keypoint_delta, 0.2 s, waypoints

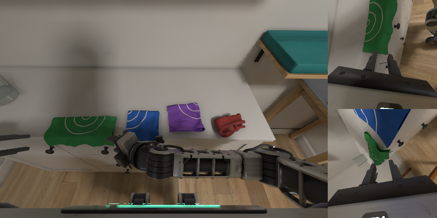R -166 439 168, -75 52 41, 32 83 -46, 37. L -460 425 168, 43 76 48, -2 54 -84, 30. Base. Head 0 54. Camera 1285, 0 81 58, 100 0 0

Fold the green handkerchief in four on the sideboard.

R508511493492483500500497512 L500499501500502498500502498 B501500500 E503497
